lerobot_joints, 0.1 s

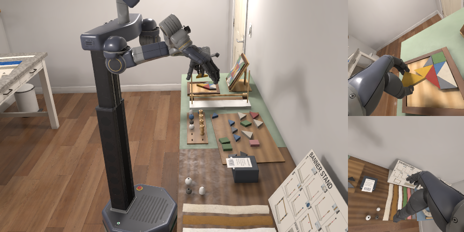R joints -8 107 63 75 -64 -101 -55, 545 -404 537, 3 0 -100, 100 -9 3, 96, tips 15 -12 123, 21 106 124, 4 106 125, -13 107 122, -28 104 102. L joints 90 63 -87 63 24 -89 103, 281 699 139, -4 5 -100, 56 -82 -6, 38, tips 15 -20 124, 24 -72 125, 6 -73 125, -10 -43 56, -22 -41 51. Torso joints 758. Base. Camera 823 -1611 1009, -28 84 -46, 95 30 -4
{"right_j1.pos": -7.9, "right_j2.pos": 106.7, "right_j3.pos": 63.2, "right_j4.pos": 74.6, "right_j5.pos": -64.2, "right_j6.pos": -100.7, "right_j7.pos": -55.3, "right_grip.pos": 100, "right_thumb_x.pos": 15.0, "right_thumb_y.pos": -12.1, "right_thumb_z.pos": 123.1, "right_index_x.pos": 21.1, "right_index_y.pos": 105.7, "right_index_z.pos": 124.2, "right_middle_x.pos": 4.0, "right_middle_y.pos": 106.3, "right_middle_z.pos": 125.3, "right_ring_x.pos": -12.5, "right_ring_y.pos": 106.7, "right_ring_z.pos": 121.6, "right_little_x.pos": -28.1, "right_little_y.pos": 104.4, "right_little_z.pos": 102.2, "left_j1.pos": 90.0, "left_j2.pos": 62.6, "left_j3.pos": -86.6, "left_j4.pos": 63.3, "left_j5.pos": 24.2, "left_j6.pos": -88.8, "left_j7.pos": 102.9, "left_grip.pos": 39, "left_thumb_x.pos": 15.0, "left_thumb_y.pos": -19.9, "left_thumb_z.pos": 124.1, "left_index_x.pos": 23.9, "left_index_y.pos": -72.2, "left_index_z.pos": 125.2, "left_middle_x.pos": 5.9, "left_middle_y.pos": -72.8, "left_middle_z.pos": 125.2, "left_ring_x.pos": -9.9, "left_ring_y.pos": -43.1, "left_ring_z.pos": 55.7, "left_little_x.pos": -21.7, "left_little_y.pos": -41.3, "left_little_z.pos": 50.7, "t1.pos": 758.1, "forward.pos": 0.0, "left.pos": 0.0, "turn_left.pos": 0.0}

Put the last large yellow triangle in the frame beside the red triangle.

{"right_j1.pos": -8.0, "right_j2.pos": 106.7, "right_j3.pos": 63.2, "right_j4.pos": 74.7, "right_j5.pos": -64.2, "right_j6.pos": -100.7, "right_j7.pos": -55.3, "right_grip.pos": 100, "right_thumb_x.pos": 14.9, "right_thumb_y.pos": -12.0, "right_thumb_z.pos": 123.1, "right_index_x.pos": 21.1, "right_index_y.pos": 105.6, "right_index_z.pos": 124.3, "right_middle_x.pos": 3.9, "right_middle_y.pos": 106.3, "right_middle_z.pos": 125.3, "right_ring_x.pos": -12.6, "right_ring_y.pos": 106.7, "right_ring_z.pos": 121.6, "right_little_x.pos": -28.2, "right_little_y.pos": 104.3, "right_little_z.pos": 102.2, "left_j1.pos": 90.8, "left_j2.pos": 58.8, "left_j3.pos": -94.6, "left_j4.pos": 63.4, "left_j5.pos": 16.9, "left_j6.pos": -78.5, "left_j7.pos": 103.0, "left_grip.pos": 24, "left_thumb_x.pos": 15.9, "left_thumb_y.pos": -31.0, "left_thumb_z.pos": 122.1, "left_index_x.pos": 23.6, "left_index_y.pos": -66.1, "left_index_z.pos": 124.1, "left_middle_x.pos": 6.1, "left_middle_y.pos": -67.6, "left_middle_z.pos": 123.2, "left_ring_x.pos": -10.2, "left_ring_y.pos": -42.5, "left_ring_z.pos": 56.0, "left_little_x.pos": -21.0, "left_little_y.pos": -40.4, "left_little_z.pos": 51.4, "t1.pos": 758.6, "forward.pos": 0.0, "left.pos": 0.1, "turn_left.pos": 0.0}
